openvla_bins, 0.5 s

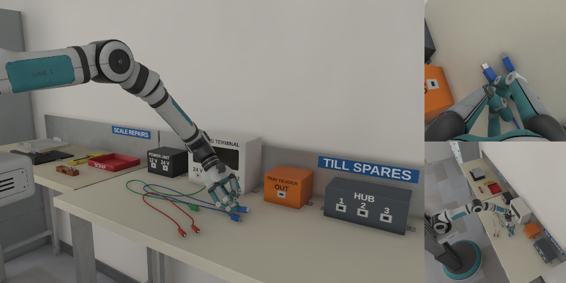R 79 208 1002, 51 82 -26, -57 55 61, 17, tips 0 30 94, -5 1 129, 6 3 140, -10 6 145, 16 6 112. Base. Camera 438, 0 -98 -21

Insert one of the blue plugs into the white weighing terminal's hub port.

128 118 126 128 128 128 3 128 128 128 128 128 128 128 128 128 128 128 128 128 128 128 128 128 128
